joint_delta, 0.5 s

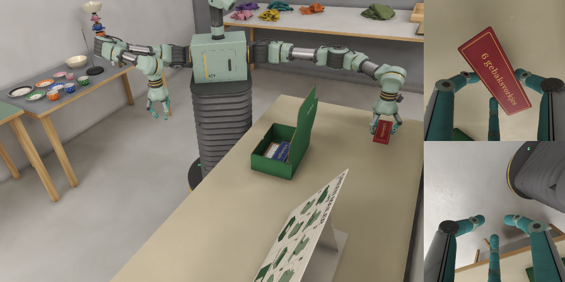R joints 132 57 -125 131 -99 92 124, 361 -268 149, 0 1 -100, -6 100 1, 40, tips 0 -28 146, 24 14 146, -24 14 146. L joints 95 68 -97 44 -121 108 3, 453 684 69, 0 0 -100, 48 88 0, 65, tips 0 49 147, 31 -19 146, -31 -19 146. Torso joints 254. Base. Camera 1619 59 878, -81 -7 -58, -3 100 -8

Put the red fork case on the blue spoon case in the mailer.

R500500500500500500500501t500500500i501500499m500500500 L726505416632367724429485t500485498i498511498m502511498 B500500500
